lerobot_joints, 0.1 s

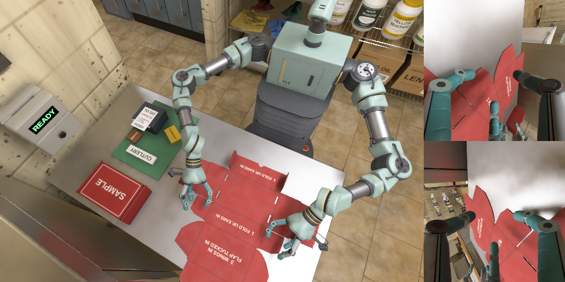R joints 89 37 -95 81 -125 44 54, 739 -172 49, 69 32 -64, -72 29 -63, 76, tips 0 -46 146, 40 23 147, -40 23 146. L joints 75 36 -70 82 -137 60 42, 737 171 51, 70 -32 -64, 72 30 63, 76, tips 0 46 147, 41 -23 147, -40 -23 147. Torso joints 294. Base. Camera 892 56 985, -40 -27 -88, -46 88 -7
{"right_j1.pos": 89.1, "right_j2.pos": 37.5, "right_j3.pos": -94.9, "right_j4.pos": 80.7, "right_j5.pos": -124.6, "right_j6.pos": 44.4, "right_j7.pos": 53.6, "right_grip.pos": 54, "right_thumb_x.pos": 0.0, "right_thumb_y.pos": -46.0, "right_thumb_z.pos": 146.4, "right_index_x.pos": 40.4, "right_index_y.pos": 23.1, "right_index_z.pos": 146.8, "right_middle_x.pos": -39.7, "right_middle_y.pos": 22.7, "right_middle_z.pos": 146.2, "left_j1.pos": 75.5, "left_j2.pos": 36.4, "left_j3.pos": -70.4, "left_j4.pos": 81.7, "left_j5.pos": -136.9, "left_j6.pos": 60.1, "left_j7.pos": 41.5, "left_grip.pos": 54, "left_thumb_x.pos": 0.0, "left_thumb_y.pos": 45.8, "left_thumb_z.pos": 146.9, "left_index_x.pos": 40.8, "left_index_y.pos": -23.1, "left_index_z.pos": 147.0, "left_middle_x.pos": -39.7, "left_middle_y.pos": -23.1, "left_middle_z.pos": 146.6, "t1.pos": 294.1, "forward.pos": 0.0, "left.pos": 0.0, "turn_left.pos": 0.0}

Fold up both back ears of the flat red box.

{"right_j1.pos": 88.1, "right_j2.pos": 36.9, "right_j3.pos": -94.7, "right_j4.pos": 80.4, "right_j5.pos": -125.3, "right_j6.pos": 43.7, "right_j7.pos": 54.1, "right_grip.pos": 54, "right_thumb_x.pos": 0.0, "right_thumb_y.pos": -46.1, "right_thumb_z.pos": 146.4, "right_index_x.pos": 40.7, "right_index_y.pos": 23.2, "right_index_z.pos": 146.7, "right_middle_x.pos": -40.1, "right_middle_y.pos": 22.8, "right_middle_z.pos": 146.3, "left_j1.pos": 74.5, "left_j2.pos": 35.7, "left_j3.pos": -70.5, "left_j4.pos": 81.9, "left_j5.pos": -138.4, "left_j6.pos": 59.5, "left_j7.pos": 42.9, "left_grip.pos": 54, "left_thumb_x.pos": 0.0, "left_thumb_y.pos": 45.9, "left_thumb_z.pos": 146.9, "left_index_x.pos": 40.4, "left_index_y.pos": -23.0, "left_index_z.pos": 147.0, "left_middle_x.pos": -39.9, "left_middle_y.pos": -23.0, "left_middle_z.pos": 146.9, "t1.pos": 294.1, "forward.pos": 0.1, "left.pos": 0.0, "turn_left.pos": 0.0}
